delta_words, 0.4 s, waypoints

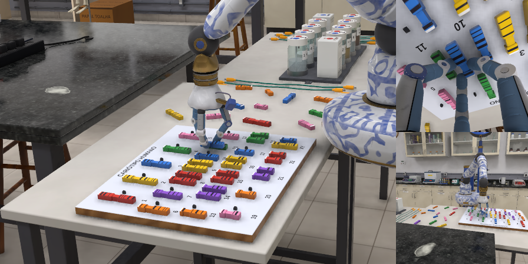R -7 602 1525, 0 100 1, -99 0 -15, 19, tips 0 -18 146, 16 8 146, -15 8 146. Base. Camera 1506, -2 35 93, 100 5 0

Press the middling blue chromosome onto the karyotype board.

R left 1 down 10 cw 2 close 15t500501499i494497497m505500499 B500500500
